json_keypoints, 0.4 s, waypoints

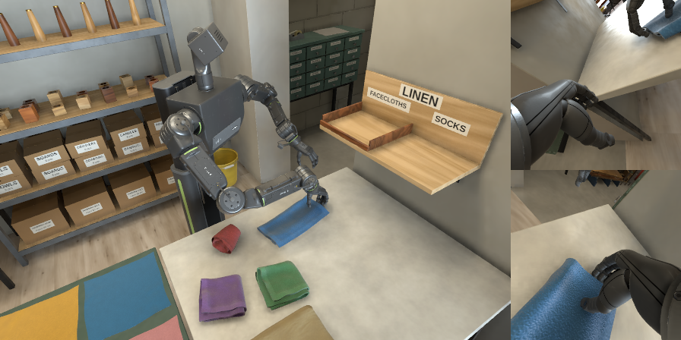R 486 60 22, -5 -12 -99, 35 93 -13, 41, tips 13 13 104, 17 66 105, 3 66 105, -10 66 102, -23 68 92. L 359 281 42, 13 1 -99, -99 0 -13, 60, tips 13 -3 105, 18 -76 106, 3 -75 105, -11 -76 102, -23 -77 91. Base. Camera 827 -860 907, -45 67 -58, 86 51 -8
{"right": {"points": [492.1, 74.2, 141.1, 475.8, 32.0, 26.0, 497.1, 88.1, 18.3], "thumb": [12.6, 12.9, 104.5], "index": [17.4, 66.1, 105.4], "middle": [3.5, 65.9, 105.3], "ring": [-10.3, 66.3, 102.5], "little": [-23.3, 68.1, 92.0]}, "left": {"points": [342.4, 280.5, 160.5, 319.0, 281.3, 36.2, 398.2, 281.2, 47.0], "thumb": [12.7, -3.1, 104.6], "index": [17.9, -75.9, 105.5], "middle": [3.2, -75.2, 105.3], "ring": [-10.5, -76.1, 102.2], "little": [-22.9, -76.9, 91.0]}, "base": [0.0, 0.0, 0.000]}

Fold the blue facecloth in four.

{"right": {"points": [491.5, 73.8, 137.3, 475.3, 31.6, 22.1, 496.5, 87.6, 14.5], "thumb": [12.7, 13.1, 104.1], "index": [17.4, 66.7, 105.4], "middle": [3.4, 66.1, 105.3], "ring": [-10.4, 66.1, 102.5], "little": [-23.3, 68.7, 92.0]}, "left": {"thumb": [13.1, -3.2, 104.6], "index": [17.9, -75.8, 105.5], "middle": [3.3, -75.8, 105.3], "ring": [-10.5, -76.3, 102.2], "little": [-22.9, -77.2, 90.9]}}
